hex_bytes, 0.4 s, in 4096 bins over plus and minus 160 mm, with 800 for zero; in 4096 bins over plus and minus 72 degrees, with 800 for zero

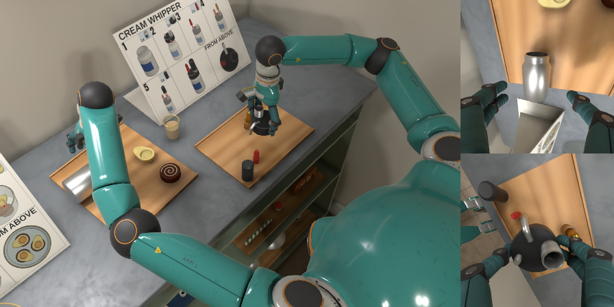R 87 848 799, -1 100 0, -46 0 89, 65, tips 0 -45 145, 12 38 146, -12 37 146. L -357 831 644, -31 95 3, 70 25 -67, 95, tips 0 56 146, 12 -55 147, -12 -55 147. Base. Camera 963, 0 78 63, 100 1 0

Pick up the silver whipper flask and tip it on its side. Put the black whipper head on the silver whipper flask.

8008008008008008009A88008008008008008008008008007F67FD8BE7FC7FE7FA4E08007C3801800825805800825802800800800
